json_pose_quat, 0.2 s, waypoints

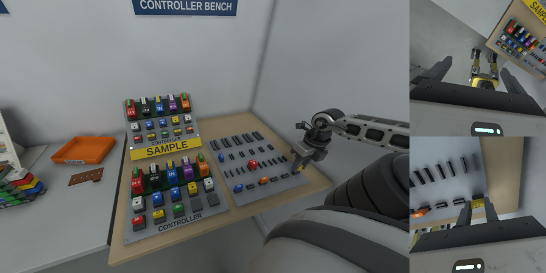R 194 -554 41, 0 0 -100, -31 -95 0, 28. L 365 174 472, 0 0 -100, 0 -100 0, 110. Base. Head -36 38. Camera 110 -50 476, 64 -46 -62, -58 -81 0
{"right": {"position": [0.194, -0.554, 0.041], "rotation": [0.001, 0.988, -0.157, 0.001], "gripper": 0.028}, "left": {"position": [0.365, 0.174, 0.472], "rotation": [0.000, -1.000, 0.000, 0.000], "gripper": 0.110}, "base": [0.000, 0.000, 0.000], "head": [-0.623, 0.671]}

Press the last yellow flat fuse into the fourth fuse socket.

{"right": {"position": [0.212, -0.495, 0.070], "rotation": [0.000, 0.988, -0.155, -0.001], "gripper": 0.001}, "left": {"position": [0.364, 0.174, 0.471]}, "head": [-0.619, 0.670]}
